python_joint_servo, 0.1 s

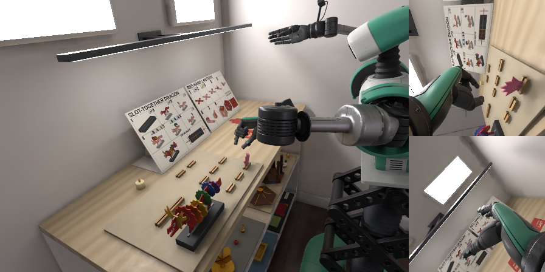R joints 27 112 24 135 -116 58 -23, 469 -229 493, 82 56 -14, 56 -83 -2, 96, tips 15 -12 123, 21 106 124, 4 106 125, -13 107 122, -28 104 102. L joints 108 38 -107 128 32 -105 57, 490 159 129, 29 70 -65, -95 28 -13, 12, tips 15 -28 125, 15 -66 126, 6 -44 74, -10 -40 66, -22 -39 59. Torso joints 228. Base. Camera 155 941 580, 49 -76 -43, -86 -50 -10
right.servo_j([0.478, 1.950, 0.420, 2.364, -2.031, 1.008, -0.403])
right.gripper.move(0.096)
right.move_thumb(0.015, -0.012, 0.123)
right.move_index(0.021, 0.106, 0.124)
right.move_middle(0.004, 0.106, 0.125)
right.move_ring(-0.013, 0.107, 0.122)
right.move_little(-0.028, 0.104, 0.102)
left.servo_j([1.886, 0.668, -1.864, 2.228, 0.555, -1.831, 0.994])
left.gripper.move(0.012)
left.move_thumb(0.015, -0.028, 0.125)
left.move_index(0.015, -0.066, 0.126)
left.move_middle(0.006, -0.044, 0.074)
left.move_ring(-0.010, -0.040, 0.066)
left.move_little(-0.022, -0.039, 0.059)
torso.move(0.228)
base.move(0.000, 0.000, 0.000)

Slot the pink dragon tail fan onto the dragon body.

right.servo_j([0.478, 1.949, 0.420, 2.362, -2.030, 1.007, -0.405])
left.servo_j([1.863, 0.463, -1.864, 2.088, 0.684, -1.996, 1.155])
left.gripper.move(0.011)
left.move_index(0.015, -0.064, 0.125)
left.move_ring(-0.010, -0.040, 0.065)
left.move_little(-0.021, -0.039, 0.059)
